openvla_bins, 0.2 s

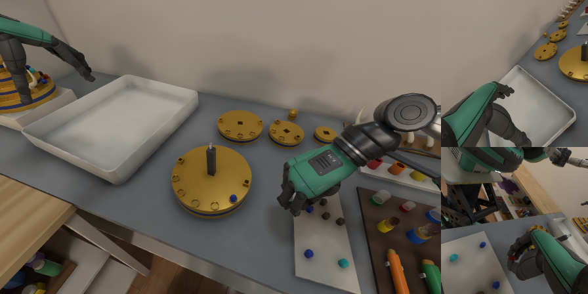R 156 120 362, -1 70 71, -96 19 -21, 5, tips 16 35 123, 24 54 125, 6 56 125, -10 41 61, -21 40 55. L -328 -124 368, -1 70 72, -57 58 -58, 96, tips 15 12 123, 21 -106 124, 4 -106 125, -13 -107 122, -28 -104 102. Base. Head -3 31. Camera 404, 1 -70 -72

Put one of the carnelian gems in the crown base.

93 120 123 128 128 128 0 128 128 128 128 128 128 128 128 128 128 128 127 128 128 127 128 128 128 128 128 128 255 128 128 128 128 128 128 128 128 128 128 128 128 128 128 128 128 128 128 128 128
